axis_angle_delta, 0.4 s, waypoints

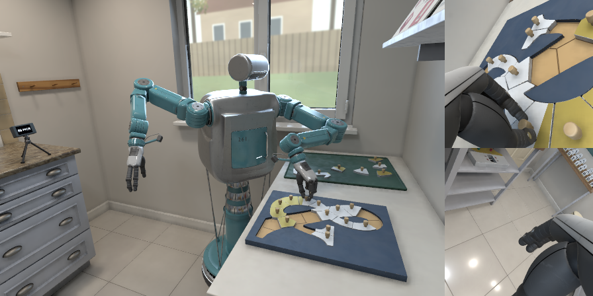R 198 -540 122, -5 0 -100, 88 -47 -5, 96, tips 15 -12 123, 21 106 124, 4 106 125. L 497 46 40, 3 1 -100, -99 -10 -3, 3, tips 15 -34 124, 16 -61 126, 7 -44 65. Base. Camera 1211 -623 527, -88 39 -28, 42 91 -4

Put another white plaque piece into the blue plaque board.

right position: 0.0 0.0 0.0
left position: 0.0 0.0 1.1; rotation: -0.28 0.96 0.01 1.5; gripper: 0.6; thumb: 0.0 0.3 0.0; index: 0.0 -0.2 0.0; middle: 0.0 0.0 0.1
base: 0.0 0.0 0.0
